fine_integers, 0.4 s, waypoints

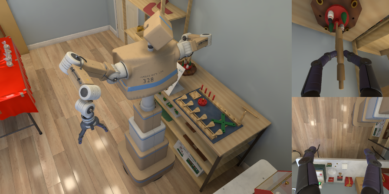R 287 -520 467, 0 0 -100, 0 100 0, 126, tips 0 -74 146, 0 74 147. L -340 656 242, -34 57 -75, -85 -52 -1, 12, tips 0 14 146, 0 -14 146. Base. Camera 959 -619 1417, -59 37 -72, 52 86 2
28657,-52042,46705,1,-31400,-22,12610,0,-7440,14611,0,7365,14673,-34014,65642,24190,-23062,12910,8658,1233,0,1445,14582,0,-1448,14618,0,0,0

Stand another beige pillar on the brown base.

28602,-52053,46712,3,-31409,-4,12610,0,-7436,14613,0,7360,14675,-40656,65689,19359,-23998,11624,9144,10,0,-167,13873,0,866,13517,22,0,0
